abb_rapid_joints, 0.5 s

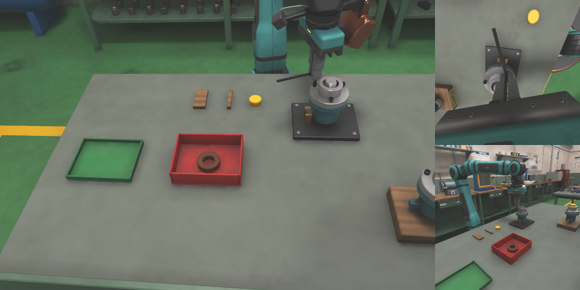R joints -16 -17 112 0 86 -98, 461 115 138, -1 0 -100, -91 -41 0, 4. Camera 1178 55 662, -67 -16 -73, -16 98 -7
MoveAbsJ [-15.8,-17.3,111.9,0.3,85.6,-98.4], vmax, fine, tool0;
g_MoveTo 4.2;

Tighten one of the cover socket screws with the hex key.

MoveAbsJ [-16.2,-17.9,112.4,-0.1,85.2,-27.1], vmax, fine, tool0;
g_MoveTo 0.4;
